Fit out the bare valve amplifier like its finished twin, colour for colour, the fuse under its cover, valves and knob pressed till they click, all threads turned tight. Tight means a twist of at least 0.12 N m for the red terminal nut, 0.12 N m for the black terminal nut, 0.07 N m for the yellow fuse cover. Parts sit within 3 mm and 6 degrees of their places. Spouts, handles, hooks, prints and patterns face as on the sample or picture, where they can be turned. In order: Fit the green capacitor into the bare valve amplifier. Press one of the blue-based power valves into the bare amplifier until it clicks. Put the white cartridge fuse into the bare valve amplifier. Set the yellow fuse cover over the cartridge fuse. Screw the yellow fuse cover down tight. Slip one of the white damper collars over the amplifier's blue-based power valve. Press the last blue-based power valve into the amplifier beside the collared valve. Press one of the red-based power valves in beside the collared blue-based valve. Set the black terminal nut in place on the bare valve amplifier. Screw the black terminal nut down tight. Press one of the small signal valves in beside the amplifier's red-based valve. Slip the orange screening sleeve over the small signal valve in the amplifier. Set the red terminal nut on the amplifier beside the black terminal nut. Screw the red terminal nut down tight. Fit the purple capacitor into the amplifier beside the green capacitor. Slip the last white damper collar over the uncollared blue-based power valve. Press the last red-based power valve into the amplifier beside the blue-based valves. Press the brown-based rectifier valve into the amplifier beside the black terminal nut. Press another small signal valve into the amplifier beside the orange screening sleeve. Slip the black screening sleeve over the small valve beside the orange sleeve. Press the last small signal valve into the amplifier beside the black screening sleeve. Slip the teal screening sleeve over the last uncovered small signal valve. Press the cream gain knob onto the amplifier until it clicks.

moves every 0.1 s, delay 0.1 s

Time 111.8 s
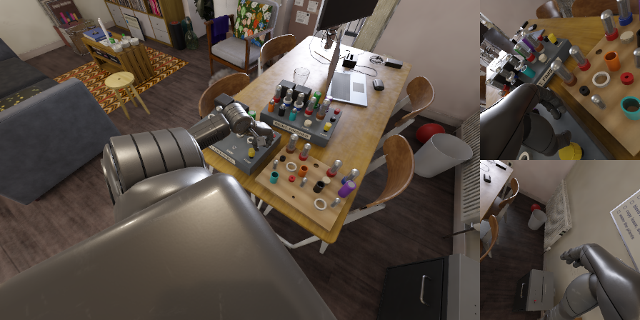C554 R642531254500600500586500551096t515488623i521606624m504606625r487607622l472604602e601523177 L515650370500600500417500445028t516471623i524428626m506429625r490460566l479461559e426611321 E558554

L479501499t498509501
L483501509t495508501
L490501516t494505500
L499500518t494501500
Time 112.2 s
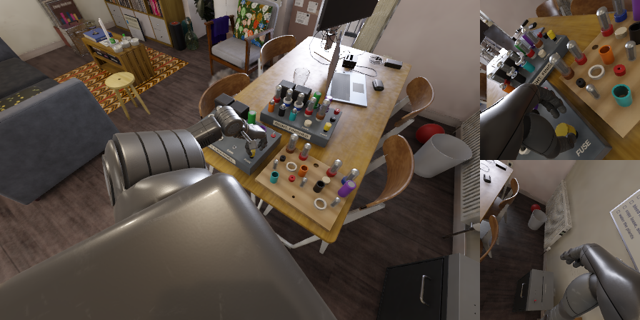C554 R642530255500600500586500551096t515488623i521606624m504606625r487607622l472604602e601523178 L509651370500600500417500444037t520481624i524428626m506429625r490460566l479461559e421609319 E558554

L509500516t496497500
L516499510t497496500
L520499500t500494500
L518499489t503494500
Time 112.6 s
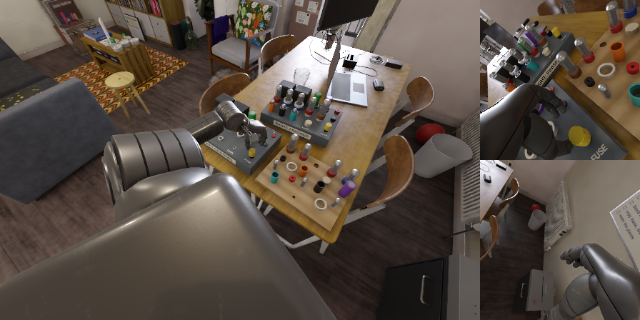C554 R642530255500600500586500551096t515488623i521606624m504606625r487607622l472604602e601523177 L511651376500600500417500444040t511483624i524428626m506429625r490460566l479461559e424608323 E558554

L510500480t505496500
L500500477t507500501
L488500480t506504501
L481501489t504508501
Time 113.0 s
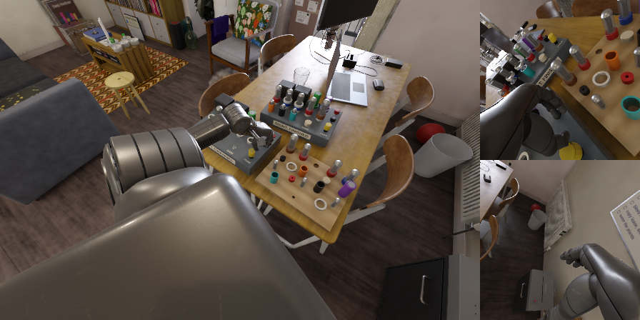C554 R642531255500600500586500551096t515488623i521606624m504606625r487607622l472604602e601523177 L515651370500600500417500445027t514471623i524428626m506429625r490460566l479461559e426610322 E558554

L478501498t500510501
L481501503t496510501
L485500501t494506501
L491500497t494502500
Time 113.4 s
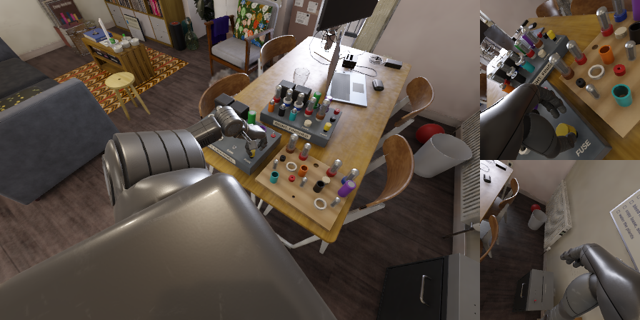C554 R642530255500600500586500551096t515488623i521606624m504606625r487607622l472604602e601523178 L509651369500600500417500444036t520480625i524428626m506429625r490460566l479461559e420608319 E558554

L496500496t498498500
Lt499496499
hold
Lt500498500
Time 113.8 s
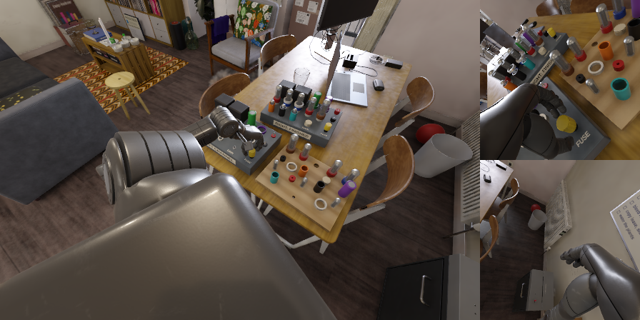C554 R642530255500600500586500551096t515488623i521606624m504606625r487607622l472604602e601523178 L506651368500600500417500444036t515480625i524428626m506429625r490460566l479461559e418607317 E558554

L501499501
L504499510
L507500519
L511500521
